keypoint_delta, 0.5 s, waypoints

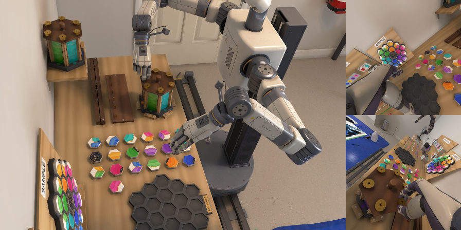R -10 1035 1158, 0 100 0, 12 0 -99, 11, tips 14 33 124, 24 59 125, 6 58 125, -10 41 64, -21 39 58. L 155 890 688, 0 100 0, 98 0 21, 96, tips 15 12 123, 21 -106 124, 4 -106 125, -13 -107 122, -28 -104 102. Base. Camera 1197, 8 74 67, 99 -11 0

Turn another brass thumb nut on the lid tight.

R500499501503501488497501510t504527489i497485494m499487494r500500494l501500496 L500500500 B500500500
